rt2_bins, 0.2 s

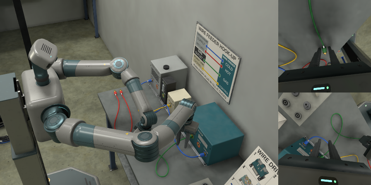R 659 -363 139, 0 0 -100, -66 76 0, 32. L 469 -165 18, -20 29 -94, -83 -56 0, 32. Base. Camera 51 -1278 1364, 29 72 -63, 93 -37 0

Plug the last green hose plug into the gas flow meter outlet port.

0 128 128 128 128 128 128 192 129 128 128 127 128 128 255 128 128 128
